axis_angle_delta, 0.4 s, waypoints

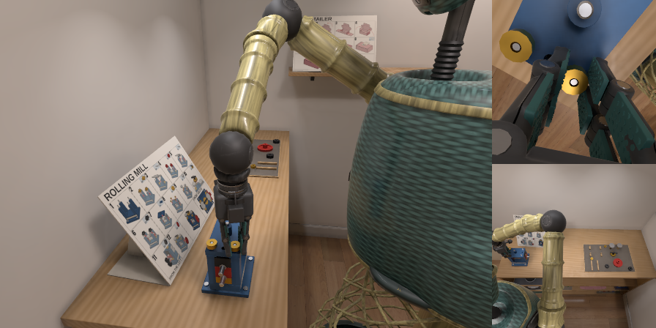R 361 358 166, 0 0 -100, -72 -69 0, 21. Base. Camera 43 771 624, 51 -74 -44, -83 -56 -1

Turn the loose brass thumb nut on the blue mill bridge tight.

position: -0.1 0.0 0.1; rotation: 0.25 0.45 -0.86 1.0; gripper: 3.2
